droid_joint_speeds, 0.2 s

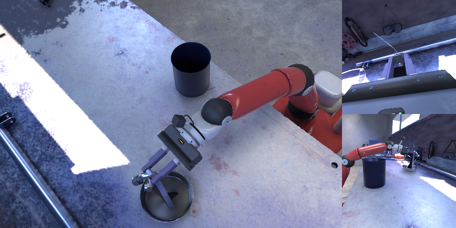R joints 2 19 -8 54 13 29 -10, 755 -68 1055, 98 -6 -19, -6 -100 -1, 27. Torso joints 179. Camera 851 208 1823, -28 -41 -87, -73 68 -9

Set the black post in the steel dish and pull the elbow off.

[0.01, 0.02, 0.02, -0.02, -0.03, 0.00, -0.09, 1.00, -0.001]
